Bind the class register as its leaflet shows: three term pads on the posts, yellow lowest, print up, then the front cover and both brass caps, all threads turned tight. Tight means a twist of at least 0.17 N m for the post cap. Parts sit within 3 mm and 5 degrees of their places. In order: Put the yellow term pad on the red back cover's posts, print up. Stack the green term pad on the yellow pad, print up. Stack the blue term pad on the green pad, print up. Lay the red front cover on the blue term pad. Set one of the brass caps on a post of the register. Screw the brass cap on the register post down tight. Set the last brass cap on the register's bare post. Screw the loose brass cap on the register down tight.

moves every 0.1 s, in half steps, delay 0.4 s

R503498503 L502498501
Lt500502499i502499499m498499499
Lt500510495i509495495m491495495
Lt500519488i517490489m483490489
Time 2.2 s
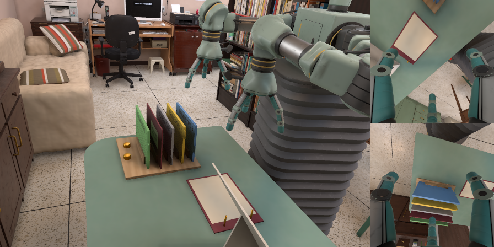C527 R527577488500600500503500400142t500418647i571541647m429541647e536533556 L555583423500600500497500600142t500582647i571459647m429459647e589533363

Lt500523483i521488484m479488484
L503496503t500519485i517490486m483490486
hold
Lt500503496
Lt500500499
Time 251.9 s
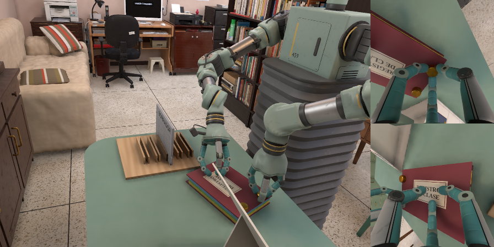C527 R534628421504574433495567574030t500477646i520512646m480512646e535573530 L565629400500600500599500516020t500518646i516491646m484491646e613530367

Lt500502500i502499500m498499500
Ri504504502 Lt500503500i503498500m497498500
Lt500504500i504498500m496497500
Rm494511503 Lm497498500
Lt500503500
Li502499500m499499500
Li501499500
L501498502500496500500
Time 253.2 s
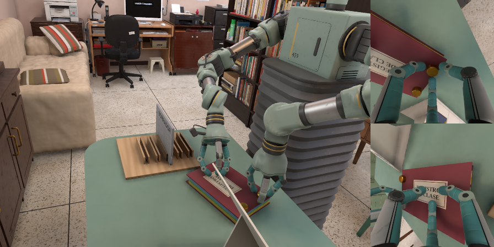C527 R534628421504574433495567574030t500477646i520512646m480512646e535573530 L565629400500600500598500517033t500525647i521488647m479488646e613530367

Rm495511503 L501498502500350500500
L502498501500344500500
L502496501500342500500
L501496502498342501500
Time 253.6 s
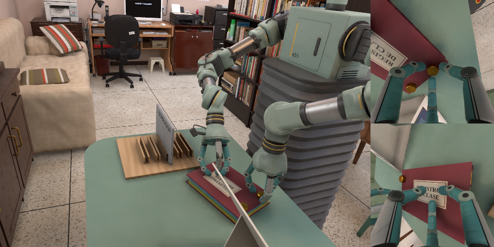C527 R534628421504574433495567574030t500477646i520512646m480512646e535573530 L565628400500600500584500554033t500525647i521488647m479488646e615533366

Ri504504502 L501498502500342500500
L501498502500342500500
L501498502500342500500e508526500
L501498502500342500500
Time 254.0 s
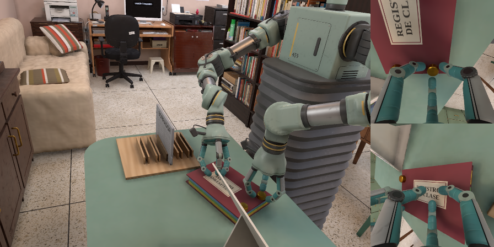C527 R534628421504574433495567574030t500477646i520512647m480511647e535573530 L565628400500600500518500598033t500525647i521488647m479488646e618537366

L501498502498342501500
L502498501500340500500
L501496502500340500500
L501498502500342500500
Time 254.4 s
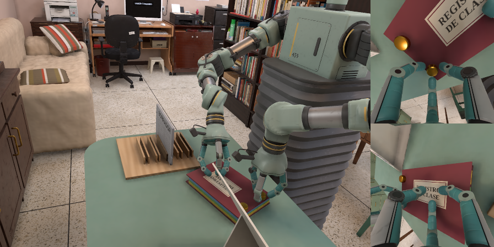C527 R534628421504574433495567574030t500477646i520512647m480511647e535573530 L565628400500600500439500580033t500525647i521488647m479488646e620542365

L501498502500342500500
L501498502498342501500e505522503
L500498500498342501500
L501498502500342500500
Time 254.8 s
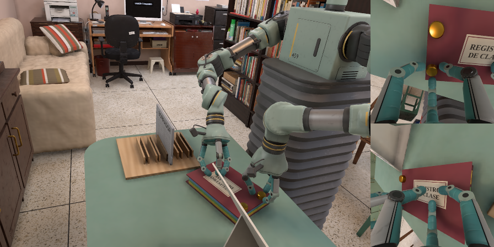C527 R535628421504574433495567574030t500477646i520511647m480511647e535574530 L565628400500600500400500508033t500525647i521488647m479488646e622546365

L501498502500342500500
L501498502500342500500
L502498501500342500500
L501498502500340500500
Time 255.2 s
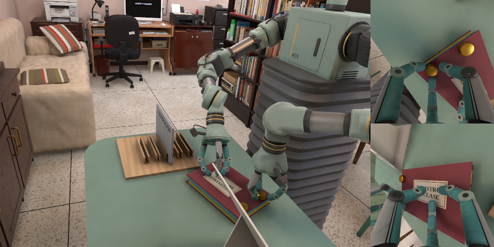C527 R534628421504574433495567574030t500477646i520511647m480511647e535574530 L565628400500600500427499432033t500525647i521488647m479488646e623550366

L501498502500340500500
L501498502500342500500
L501498502500346500500
L501500502500372500500
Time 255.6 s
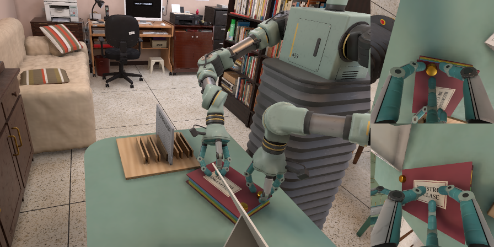C527 R535628421504574433495567574030t500477646i520511647m480511647e535574530 L565628400500600500502500400033t500525647i521488647m479488646e625555366

L501504502500404500500
L501504502500442500500
hold
L501500502
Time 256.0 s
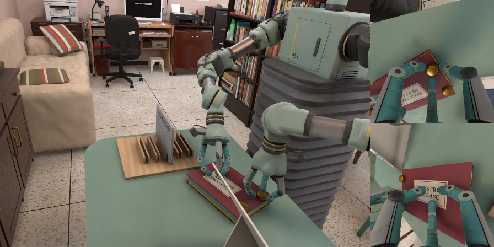C527 R535628421504574433495567574030t500477646i520511647m480511647e535574530 L565628400500600500575500434033t500525647i521488647m479488646e627560368

hold
hold
hold
Lt500496500i497502500m503502500
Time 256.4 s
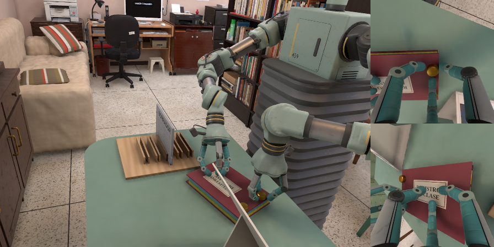C527 R535628421504574433495567574030t500477646i520511647m480511647e535574530 L565629400500600500592500462033t500525647i521488647m479488646e627562368

Lt500488500i490506500m510506500
Lt500497499i496502499m503502499
Lt500494497i491505496m508504496
Lt500492495i489506494m509505494
Lt500493496i491505495m507504496
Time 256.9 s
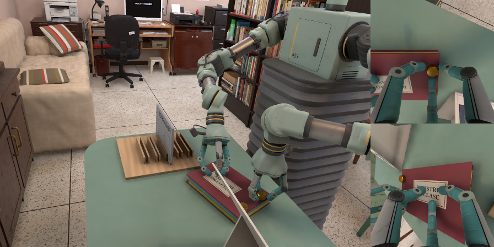C527 R535628421504574433495567574030t500477646i520511647m480511647e535574530 L565629400500600500593500462027t500521647i519489647m481489647e627562368

L501496502498506501500t500495498i494504497m504502498
L501496502498544501500
L501496502498586501500e489472493
L500496500500620500500
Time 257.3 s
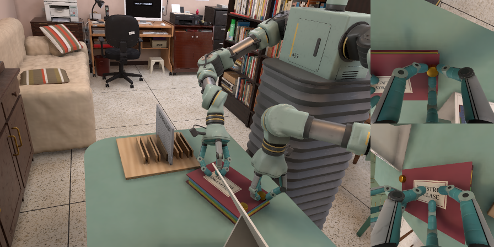C527 R534628421504574433495567574030t500477646i520511647m480511647e535574530 L565629400500600500593500462020t500519646i516491646m485492645e627562368

L500496500500638500500
L500496500500644500500t500494498i494506497m506503498
L501496502500646500500t500493497i492507496m507504497
Rm494512503 L501496502500648500500t500493497i491508495m509504496
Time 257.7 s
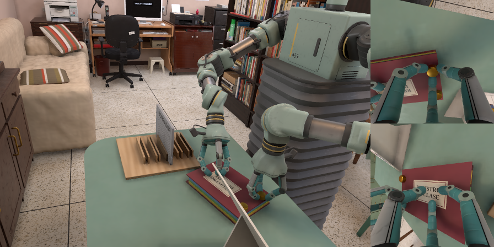C527 R534628421504574433495567574030t500477646i520511647m480511647e535573530 L565629400500600500575500434021t500519646i516490646m484492645e626559368

L500496500500648500500
Ri503505503m494512504 L500496500500648500500i492507496m507503497
L500496500500648500500i491507495m508504496
L500496500500648500500
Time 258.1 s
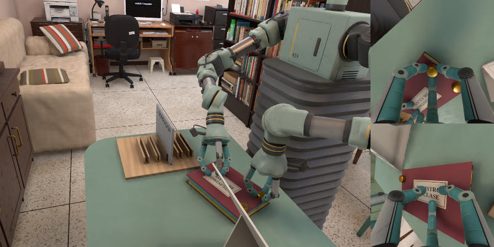C527 R534628421504574433495567574030t500477646i520511647m480511647e535573530 L565629400500600500509500400020t500518646i516491646m485492645e625555367

Rm494512503 L500496500500648500500
L500496500500648500500e481470499
Ri504505501 L501496502500640500500
Rm494512502 L501496502500604500500
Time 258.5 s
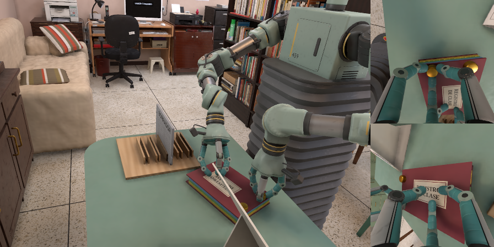C527 R534627421504574433495567574030t500477646i520512647m480511647e535573530 L565629400500600500436500423020t500518645i516491646m485491645e624551366

L499496502500562500500
Ri504504501
hold
hold
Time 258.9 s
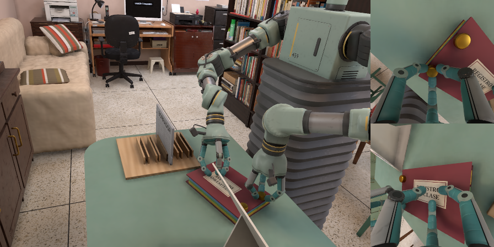C527 R535627421504574433495567574030t500477646i520512647m480511647e535573530 L565629400500600500401500486020t500518645i516491646m484491645e622547366

hold
Ri503504502 L501496502500516500500t500492496i489509493m512506494
L501496502500538500500t500488495i484512490m516509491
L501496502500572500500t500488494m517509490
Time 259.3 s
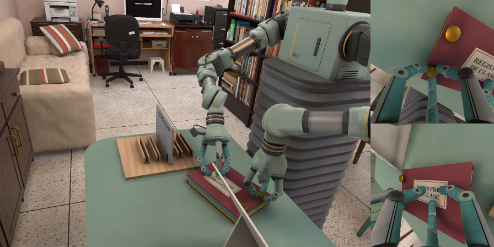C527 R535628421504574433495567574030t500477646i520512647m480512647e535573530 L565629400501600500400501498020t500518645i516491646m484491645e621546366

Rm493512503 L501496502500604500500
L501496502500628500500
L501496502500638500500i484512490
L501496502500644500500e484470501
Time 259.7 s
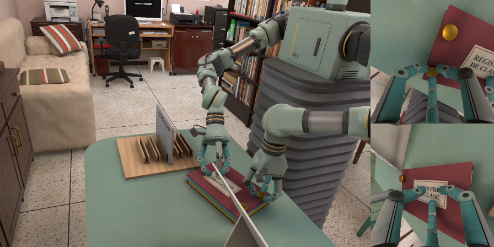C527 R535628421504574433495567574030t500477646i520512647m480512647e535573530 L565630400500600500401501513019t500517645i515491645m484492645e621546366

Ri503504502 L501496502500642500500
L501496502500632500500
L501496502500620500500
Rm493512502 L501496502500610500500m519507490
